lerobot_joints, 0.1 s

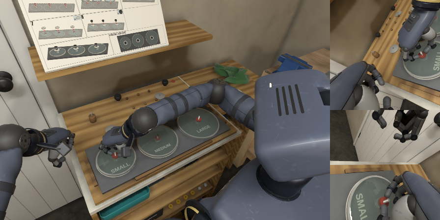R joints 88 -1 -85 96 58 -74 57, 445 193 48, 0 0 -100, 73 69 0, 7, tips 17 31 107, 18 62 108, 6 45 63, -10 43 56, -22 42 51. L joints 93 82 -76 112 103 -69 -11, 471 333 121, 0 0 -100, -75 66 0, 14, tips 17 -27 106, 17 -68 108, 7 -43 74, -10 -40 66, -21 -39 60. Torso joints 523. Base. Camera 11 306 671, 59 -43 -68, -54 -84 5
{"right_j1.pos": 88.1, "right_j2.pos": -1.2, "right_j3.pos": -84.8, "right_j4.pos": 96.4, "right_j5.pos": 58.2, "right_j6.pos": -74.1, "right_j7.pos": 56.9, "right_grip.pos": 8, "right_thumb_x.pos": 16.7, "right_thumb_y.pos": 30.8, "right_thumb_z.pos": 106.8, "right_index_x.pos": 17.8, "right_index_y.pos": 61.8, "right_index_z.pos": 108.0, "right_middle_x.pos": 6.5, "right_middle_y.pos": 44.6, "right_middle_z.pos": 62.8, "right_ring_x.pos": -10.2, "right_ring_y.pos": 42.7, "right_ring_z.pos": 55.6, "right_little_x.pos": -22.0, "right_little_y.pos": 42.1, "right_little_z.pos": 50.6, "left_j1.pos": 92.9, "left_j2.pos": 81.9, "left_j3.pos": -76.2, "left_j4.pos": 111.8, "left_j5.pos": 103.4, "left_j6.pos": -68.9, "left_j7.pos": -10.7, "left_grip.pos": 15, "left_thumb_x.pos": 17.4, "left_thumb_y.pos": -26.5, "left_thumb_z.pos": 106.3, "left_index_x.pos": 17.2, "left_index_y.pos": -67.6, "left_index_z.pos": 107.7, "left_middle_x.pos": 6.5, "left_middle_y.pos": -43.3, "left_middle_z.pos": 73.9, "left_ring_x.pos": -9.6, "left_ring_y.pos": -39.9, "left_ring_z.pos": 65.8, "left_little_x.pos": -20.9, "left_little_y.pos": -39.4, "left_little_z.pos": 59.7, "t1.pos": 523.3, "forward.pos": 0.0, "left.pos": 0.0, "turn_left.pos": 0.0}

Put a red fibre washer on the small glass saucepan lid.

{"right_j1.pos": 88.0, "right_j2.pos": -1.1, "right_j3.pos": -84.8, "right_j4.pos": 96.4, "right_j5.pos": 58.2, "right_j6.pos": -74.0, "right_j7.pos": 56.9, "right_grip.pos": 11, "right_thumb_x.pos": 17.7, "right_thumb_y.pos": 27.8, "right_thumb_z.pos": 107.8, "right_index_x.pos": 17.8, "right_index_y.pos": 63.8, "right_index_z.pos": 108.0, "right_middle_x.pos": 6.5, "right_middle_y.pos": 44.6, "right_middle_z.pos": 62.7, "right_ring_x.pos": -10.4, "right_ring_y.pos": 42.9, "right_ring_z.pos": 55.3, "right_little_x.pos": -21.7, "right_little_y.pos": 42.1, "right_little_z.pos": 50.6, "left_j1.pos": 92.6, "left_j2.pos": 80.1, "left_j3.pos": -76.4, "left_j4.pos": 110.9, "left_j5.pos": 103.4, "left_j6.pos": -68.7, "left_j7.pos": -10.2, "left_grip.pos": 28, "left_thumb_x.pos": 15.4, "left_thumb_y.pos": -15.5, "left_thumb_z.pos": 108.2, "left_index_x.pos": 15.3, "left_index_y.pos": -79.6, "left_index_z.pos": 109.7, "left_middle_x.pos": 6.5, "left_middle_y.pos": -43.5, "left_middle_z.pos": 73.7, "left_ring_x.pos": -9.6, "left_ring_y.pos": -40.5, "left_ring_z.pos": 65.0, "left_little_x.pos": -21.6, "left_little_y.pos": -39.2, "left_little_z.pos": 59.0, "t1.pos": 523.4, "forward.pos": 0.0, "left.pos": 0.0, "turn_left.pos": 0.0}
